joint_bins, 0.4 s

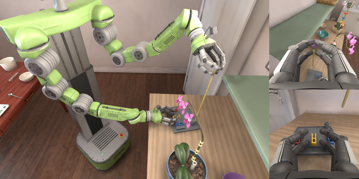R joints -30 -1 38 51 69 -27 32, 613 205 48, 62 75 -21, 77 -64 0, 30, tips 18 -23 146, 18 23 146, -18 23 146, -18 -23 146. L joints 12 35 69 37 67 -103 98, 745 199 453, 78 -41 -47, -46 -89 0, 0, tips 18 7 146, 18 -6 146, -18 -10 147, -18 10 147. Torso joints 682. Base. Camera 851 -373 826, -51 53 -68, 75 66 -5

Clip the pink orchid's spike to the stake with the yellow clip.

127 129 127 127 128 129 127 32 128 135 128 128 123 128 128 121 128 128 134 128 95 182 98 101 91 147 137 0 128 128 128 128 128 128 128 128 128 128 128 128 128 128 128 128
